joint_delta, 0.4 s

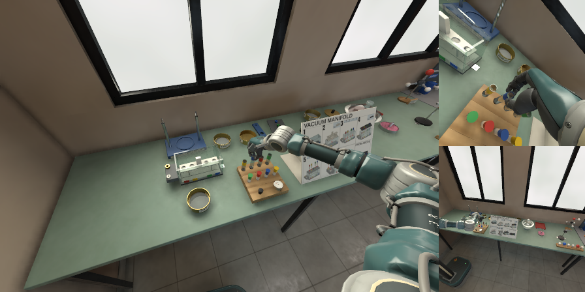R joints 58 63 -76 95 56 -44 32, 586 -283 118, -1 1 -100, 99 16 0, 11, tips 15 33 124, 24 60 125, 6 60 124, -10 40 59, -21 39 54. Torso joints 780. Base. Head -12 46. Camera 133 -22 702, 68 -14 -72, -21 -98 0

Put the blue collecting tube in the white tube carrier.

R571520533590493405543489t502511497i499493498m500496498r500501498l500502497
